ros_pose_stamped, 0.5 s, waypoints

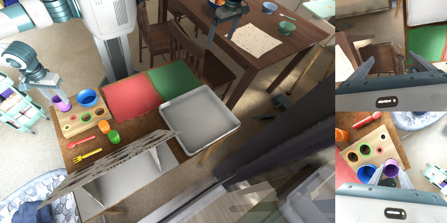R 405 -402 94, 0 0 -100, -57 -82 0, 50. L 512 417 209, 0 0 -100, 0 -100 0, 128. Base. Camera 1026 -227 750, -43 30 -85, 51 86 5
right_pose: {position: {x: 0.4052, y: -0.4021, z: 0.0936}, orientation: {x: -0.954, y: 0.299, z: 0.000, w: 0.000}}
right_gripper: {position: 0.0496}
left_pose: {position: {x: 0.5119, y: 0.4165, z: 0.2092}, orientation: {x: 1.000, y: 0.000, z: -0.001, w: 0.000}}
left_gripper: {position: 0.1280}
base: {forward: 0.0000, left: 0.0000, turn_left: 0.000}

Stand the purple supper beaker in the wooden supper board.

right_pose: {position: {x: 0.4049, y: -0.4016, z: 0.0802}, orientation: {x: -0.954, y: 0.299, z: -0.001, w: 0.000}}
right_gripper: {position: 0.0417}
left_pose: {position: {x: 0.5116, y: 0.4166, z: 0.2096}, orientation: {x: 1.000, y: 0.000, z: -0.001, w: -0.001}}
base: {forward: 0.0003, left: 0.0009, turn_left: 0.000}
